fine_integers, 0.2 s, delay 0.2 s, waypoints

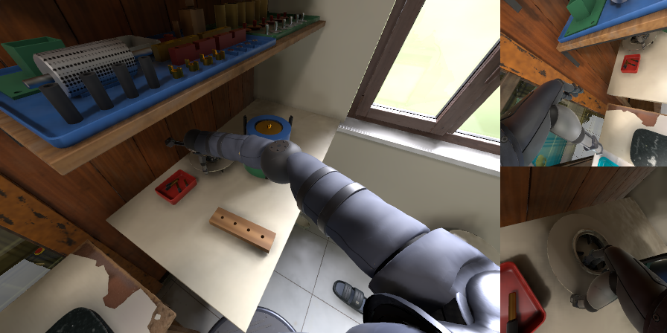R 702 28 34, -9 4 -100, 94 -34 -10, 51, tips 15 13 124, 23 80 125, 7 78 125, -10 40 62, -21 40 56. L 300 400 431, 0 0 -100, -100 0 0, 96, tips 15 12 123, 21 -106 124, 4 -106 125, -13 -107 122, -28 -104 102. Base. Head -13 46. Camera 129 -18 592, 68 -16 -72, -23 -97 0
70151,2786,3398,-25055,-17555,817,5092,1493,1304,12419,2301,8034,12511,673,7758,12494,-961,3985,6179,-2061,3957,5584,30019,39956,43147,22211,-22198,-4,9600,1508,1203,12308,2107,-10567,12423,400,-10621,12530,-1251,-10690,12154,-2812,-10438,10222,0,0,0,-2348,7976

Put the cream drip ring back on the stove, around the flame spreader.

68409,2789,8354,-25082,-17580,773,3393,1580,2595,12321,2259,7281,12423,656,7000,12327,-961,3985,5881,-2038,3956,5453,29965,39918,43176,22215,-22206,-1,9600,1508,1202,12308,2107,-10567,12423,400,-10620,12530,-1252,-10690,12154,-2812,-10438,10222,6,0,8,-2328,7976
